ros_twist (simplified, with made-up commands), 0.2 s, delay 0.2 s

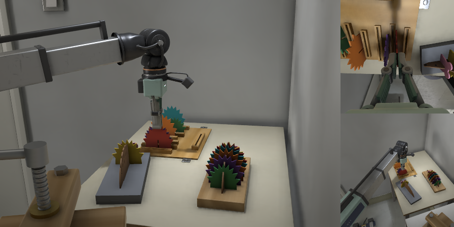R 561 -582 85, 0 0 -100, -100 -7 0, 2. Base. Camera -369 -871 401, 93 25 -28, 25 -97 -3

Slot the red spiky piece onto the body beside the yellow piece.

twist: {linear: {x: 0.000, y: 0.000, z: 0.069}, angular: {x: 0.00, y: 0.00, z: 0.00}}
gripper: {position: 0.000}
cmd_vel: {linear: {x: 0.000, y: 0.000}, angular: {z: 0.00}}
